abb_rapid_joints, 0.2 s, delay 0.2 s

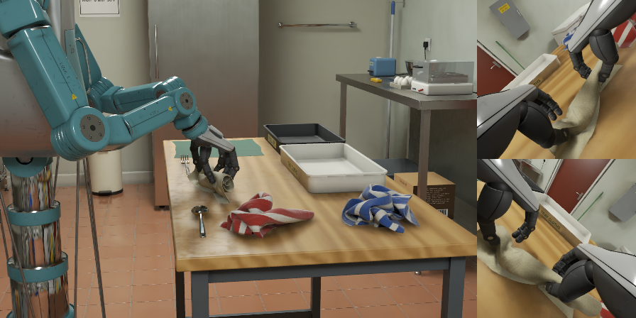R joints 22 13 -45 98 6 -69 40, 448 -44 42, -2 11 -99, 98 17 0, 11, tips 16 36 123, 21 61 124, 4 62 125. L joints 19 20 -43 103 10 -69 39, 438 82 43, -4 -10 -99, -98 17 2, 28, tips 15 -25 124, 22 -68 125, 4 -69 125. Torso joints 458. Base. Camera 292 -1652 437, 13 97 -21, 99 -13 -1
T_ROB_R: MoveAbsJ [21.7,13.5,-44.9,97.5,5.6,-68.7,40.3], vmax, fine, tool0;
T_ROB_R: g_MoveTo 10.7;
T_ROB_R: Set_thumb [15.8,35.6,123.0];
T_ROB_R: Set_index [21.4,60.6,124.2];
T_ROB_R: Set_middle [4.4,62.1,124.8];
T_ROB_L: MoveAbsJ [19.4,19.7,-42.7,102.7,9.8,-68.9,38.9], vmax, fine, tool0;
T_ROB_L: g_MoveTo 28.4;
T_ROB_L: Set_thumb [15.1,-25.1,124.0];
T_ROB_L: Set_index [21.5,-68.2,125.0];
T_ROB_L: Set_middle [4.0,-68.8,125.2];
Set_torso [458.5];
Set_base [0.0,0.0,0.0];

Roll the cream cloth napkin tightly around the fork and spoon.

T_ROB_R: MoveAbsJ [21.9,13.5,-44.8,98.0,5.8,-69.3,40.2], vmax, fine, tool0;
T_ROB_R: g_MoveTo 0.0;
T_ROB_R: Set_thumb [15.8,43.5,121.1];
T_ROB_R: Set_index [20.7,55.4,123.4];
T_ROB_R: Set_middle [4.4,59.8,123.8];
T_ROB_L: MoveAbsJ [19.6,19.7,-42.6,103.1,10.0,-69.5,38.9], vmax, fine, tool0;
T_ROB_L: Set_thumb [15.3,-25.0,124.0];
T_ROB_L: Set_index [21.5,-68.3,125.0];
T_ROB_L: Set_middle [4.0,-68.9,125.2];
Set_base [-0.1,0.0,0.0];
